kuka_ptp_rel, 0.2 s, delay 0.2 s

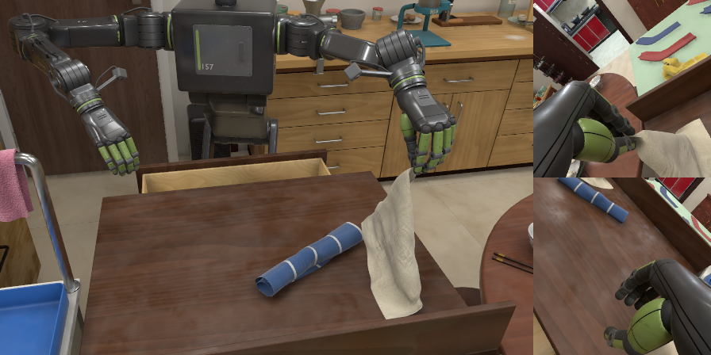R joints 100 61 -103 108 102 -43 0, 480 -173 917, -4 15 -99, 69 71 8, 36, tips 15 21 124, 21 73 126, 4 72 125, -12 73 122, -28 75 109. L joints 88 52 -63 73 48 -75 39, 652 437 1047, 21 10 -97, -90 -38 -23, 0, tips 15 -37 126, 21 -50 125, 4 -48 126, -13 -47 122, -28 -49 110. Torso joints 338. Base. Camera 1407 209 1496, -84 -5 -54, -7 100 1

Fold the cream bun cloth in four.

R: PTP_REL {A1 -0.09, A2 0.00, A3 -0.05, A4 0.00, A5 -0.07, A6 0.11, A7 -0.02}
R: GRIP(36.2)
L: PTP_REL {A1 2.58, A2 0.48, A3 -0.64, A4 -0.21, A5 2.09, A6 0.35, A7 -2.01}
SET_torso({t1 0.9})
